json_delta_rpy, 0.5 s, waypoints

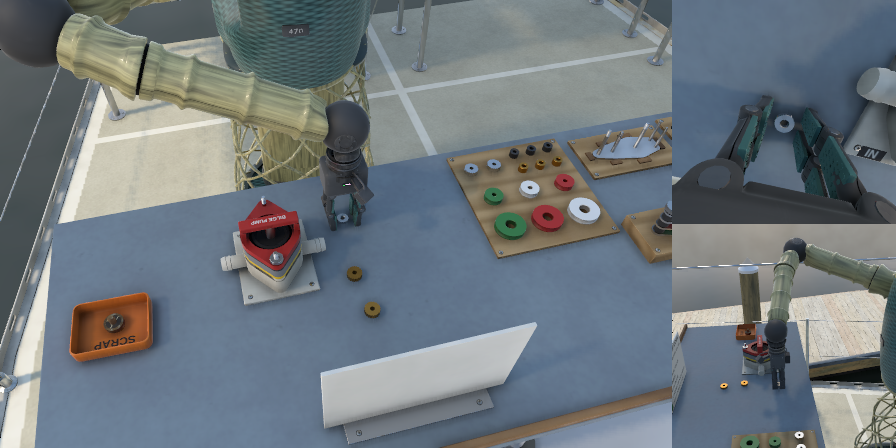R 603 63 19, 0 0 -100, 15 -99 0, 36. Base. Camera 1305 -17 879, -62 6 -78, 10 100 0

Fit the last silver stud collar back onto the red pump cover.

{"arm": {"position": {"x": 0.1, "y": 0.3, "z": -0.3}, "grip": 0.00}, "base": {"forward": 0.1, "left": 0.0, "turn_left": 0.0}}
